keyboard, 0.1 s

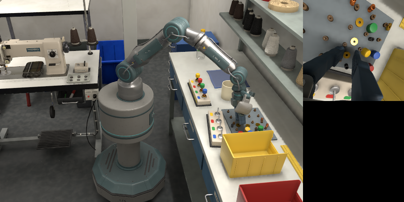R 460 983 1263, 17 97 -20, 13 -22 -97, 26. Camera 1025, 0 56 83, 100 0 0

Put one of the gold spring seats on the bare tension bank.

> a1 f5 s1
